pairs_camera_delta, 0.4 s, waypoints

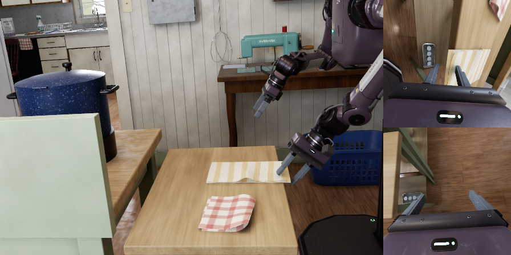R 260 -66 1622, -49 81 31, 11 -30 95, 110. L 280 141 1197, -56 77 31, -82 -56 -9, 41. Camera 1224, -8 -95 -29

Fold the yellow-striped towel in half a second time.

R: position x=+0 y=+0 z=+0 | L: position x=-7 y=-1 z=-1 rotation rx=+1.1 ry=-3.1 rz=+10.8 grip=-26
